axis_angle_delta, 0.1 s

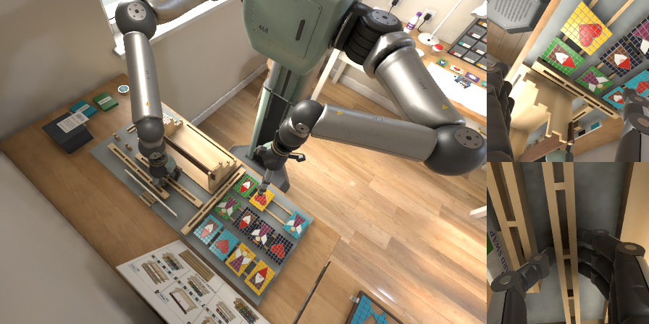R 577 -104 898, -4 0 -100, -100 -1 4, 20, tips 0 -21 146, 23 17 147, 0 17 147, -23 17 147. L 394 179 1042, 9 -16 -98, 83 55 -1, 126, tips 0 76 145, 23 -74 147, 0 -74 147, -23 -74 147. Base. Camera 776 296 1742, -45 -23 -86, -60 79 11

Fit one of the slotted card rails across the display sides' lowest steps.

right position: 0.1 0.0 0.0; gripper: 0.3; thumb: 0.0 3.0 -1.6; index: 0.0 -1.5 -0.6; middle: 0.0 -1.4 -0.6; ring: 0.0 -1.5 -0.6
left position: 0.0 0.0 0.0; thumb: 0.0 0.0 0.0; index: 0.0 0.0 0.0; middle: 0.0 0.0 0.0; ring: 0.0 0.0 0.0
base: 0.0 0.0 0.0
